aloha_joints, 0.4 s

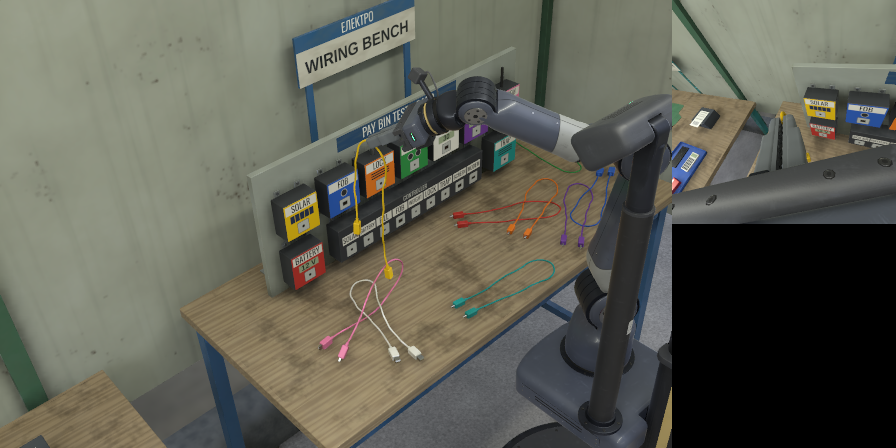R joints -53 2 59 -22 60 22, 404 342 506, 75 47 -47, 53 -85 0, 2. Torso joints 405. Base. Camera -602 1150 1242, 67 -46 -58, -62 -78 -8
[-0.931, 0.043, 1.027, -0.383, 1.049, 0.380, 0.02, 0.405, 0.000, 0.000, 0.000]

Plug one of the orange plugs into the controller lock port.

[-0.961, 0.037, 1.039, -0.400, 1.049, 0.398, 0.00, 0.405, 0.000, 0.000, 0.000]
